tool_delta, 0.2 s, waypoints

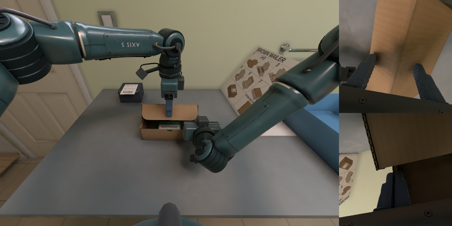R 103 325 389, 2 24 97, -100 0 2, 2. L 0 274 390, -1 100 2, 2 -2 100, 64. Base. Head 0 38. Camera 417, 0 61 79, 100 0 0

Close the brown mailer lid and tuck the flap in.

R500500500500500500498 L500500500
